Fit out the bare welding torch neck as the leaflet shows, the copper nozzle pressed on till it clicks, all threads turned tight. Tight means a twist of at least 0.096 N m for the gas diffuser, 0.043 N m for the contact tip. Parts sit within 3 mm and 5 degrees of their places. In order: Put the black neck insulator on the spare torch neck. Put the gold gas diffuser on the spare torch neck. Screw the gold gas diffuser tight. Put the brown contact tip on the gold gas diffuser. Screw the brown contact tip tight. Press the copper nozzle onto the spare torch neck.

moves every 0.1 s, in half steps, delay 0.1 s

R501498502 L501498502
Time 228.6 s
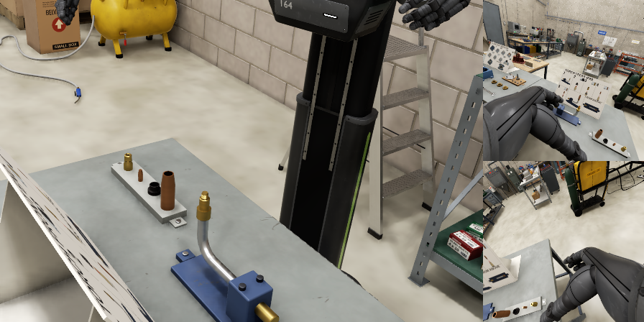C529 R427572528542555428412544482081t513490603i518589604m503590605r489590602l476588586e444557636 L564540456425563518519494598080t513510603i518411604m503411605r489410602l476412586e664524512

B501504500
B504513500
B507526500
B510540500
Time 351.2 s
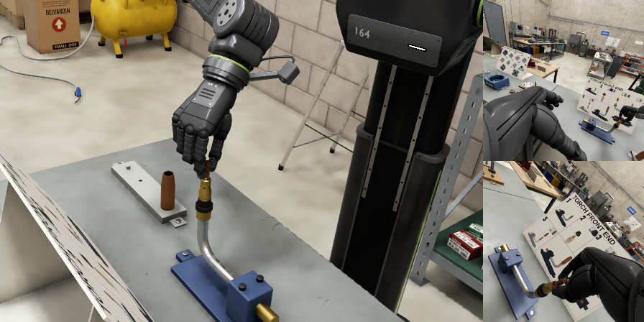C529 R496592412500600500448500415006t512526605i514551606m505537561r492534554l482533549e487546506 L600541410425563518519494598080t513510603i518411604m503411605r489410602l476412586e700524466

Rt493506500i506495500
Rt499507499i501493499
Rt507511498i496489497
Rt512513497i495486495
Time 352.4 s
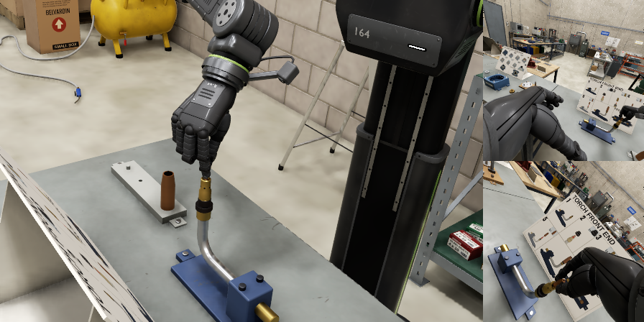C529 R496592412500600500448500415000t509531605i517545606m505537561r492534554l482533549e487546506 L599541410425563518519494598080t513510603i518411604m503411605r489410602l476412586e700524466

hold
R501498504t503498500i498502500
Rt503495500i498504500
Rt503494500i498505500
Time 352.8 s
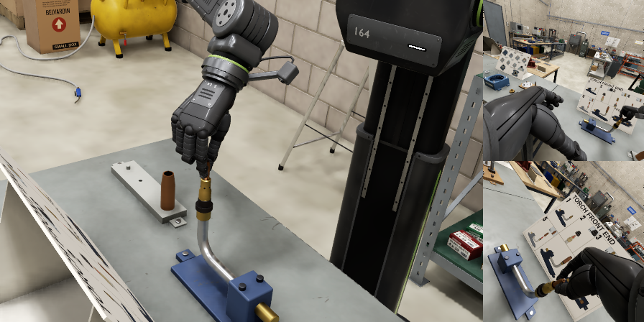C529 R496593412500600500448500415000t510530605i515546606m505537561r492534554l482533549e487546506 L599541410425563518519494598080t513510603i518411604m503411605r489410602l476412586e700524466

Rt500496500i501503500
Rt494499500i505501500
Rt491503500i508498500
Rt491505500i508496500
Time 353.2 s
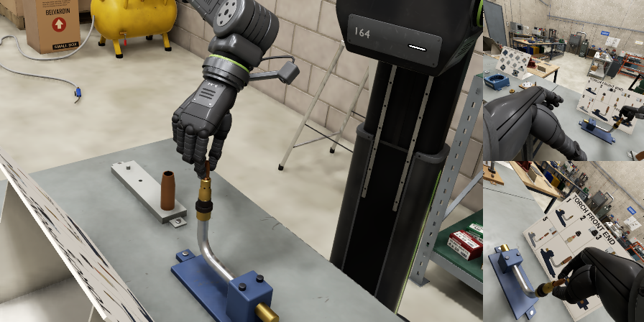C529 R496592412500600500448500415006t511525605i515551606m505537561r492534554l482533549e487546506 L600540410425563518519494598080t513510603i518411604m503411605r489410602l476412586e700524466

Rt497507500i504494500
Rt504510499i498491498
Rt511513498i495487496
Rt511512497i495487495
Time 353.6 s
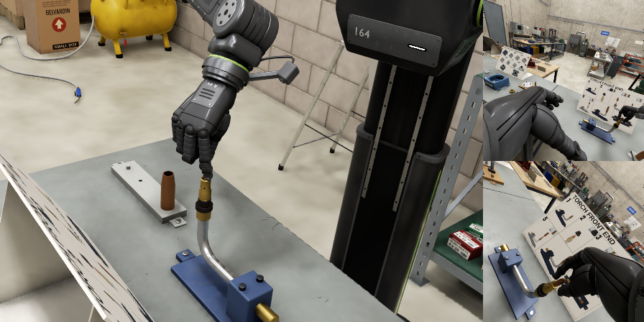C529 R496592412500600500448500415000t504532605i522544606m505537561r492534554l482533549e487546506 L599541410425563518519494598080t513510603i518411604m503411605r489410602l476412586e700524466

Rt511506499i496491497
Rt511506498i496491496
Rt511508498
Rt510510496
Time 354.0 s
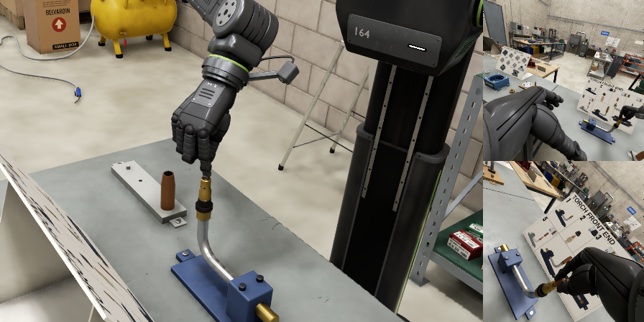C529 R496592412500600500448500415000t508532605i517545606m505537561r492534554l482533549e487546506 L599541410425563518519494598080t513510603i518411604m503411605r489410602l476412586e700524466

Rt509512496i499488495
Rt509513495
Ri500486494
Rt508514494
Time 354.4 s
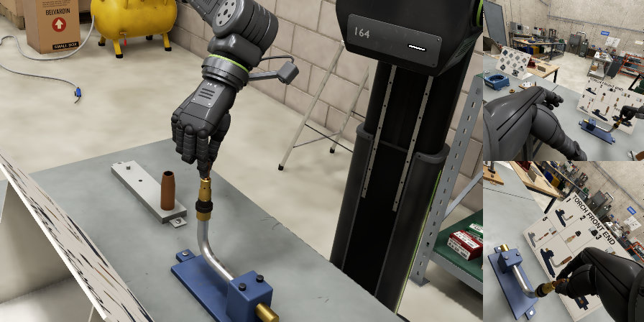C529 R495592412500600500448500415000t510531605i514546606m505537561r492534554l482533549e487546506 L599541410425563518519494598080t513510603i518411604m503411605r489410602l476412586e700524466

hold
Rt502497500i500503500
Rt501494500i499506500
Rt500495500i500505500
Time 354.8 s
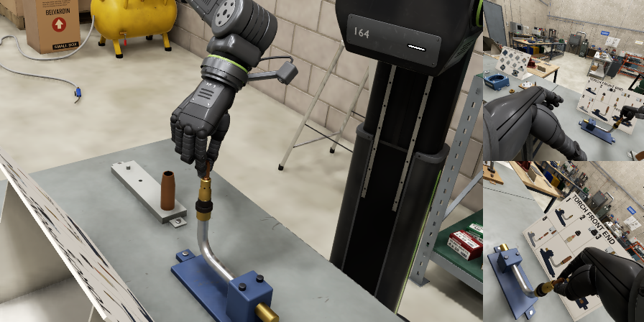C529 R495593412500600500448500415001t512529605i513547606m505537561r492534554l482533549e487546506 L599540410425563518519494598080t513510603i518411604m503411605r489410602l476412586e700524466

Rt496497500i504502500
Rt492501500i507499500
Rt491504500i509496500
Rt494506500i506495500
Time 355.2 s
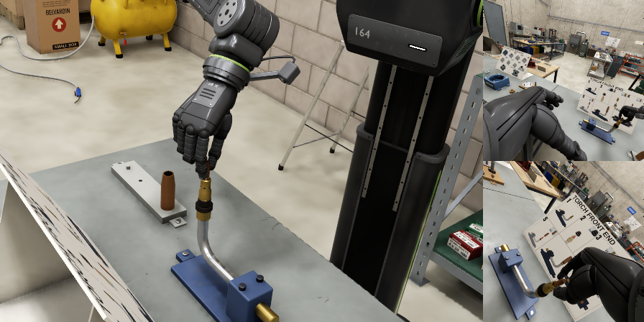C529 R496592412500600500448500415005t507526605i519550606m505537561r492534554l482533549e487546506 L600541410425563518519494598080t513510603i518411604m503411605r489410602l476412586e700524466

Rt501508500i500492499
Rt508512499i495488497
Rt511513498i494486495
Rt512507499i496491497
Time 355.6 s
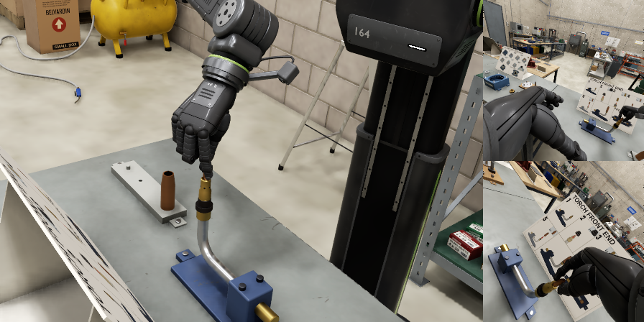C529 R496592412500600500448500415000t506533605i521544606m505537561r492534554l482533549e487546506 L599541410425563518519494598080t513510603i518411604m503411605r489410602l476412586e700524466

Rt512507498
hold
Rt510510496i498490495
Rt509512496i498488495
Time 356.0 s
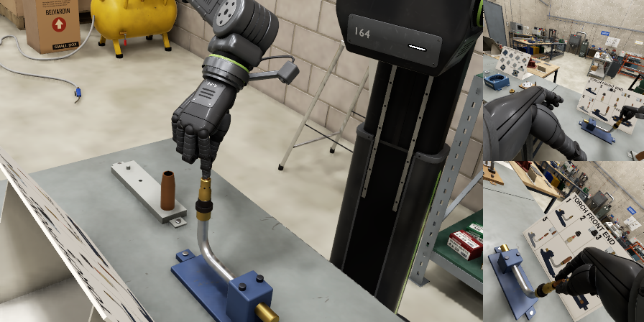C529 R495592412500600500448500415000t509531605i518545606m505537561r492534554l482533549e487546506 L599541410425563518519494598080t513510603i518411604m503411605r489410602l476412586e700524466

Rt509513495i499487494
hold
Rt507515494
hold
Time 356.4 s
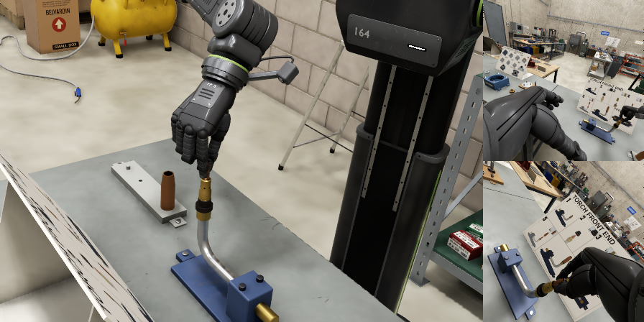C529 R495593412500600500448500415000t511531605i516546606m505537561r492534554l482533549e487546506 L599541410425563518519494598080t513510603i518411604m503411605r489410602l476412586e700524466

Rt502498500i497502500
Rt502495500i497505500
Rt502494500
Rt499497500i502503500
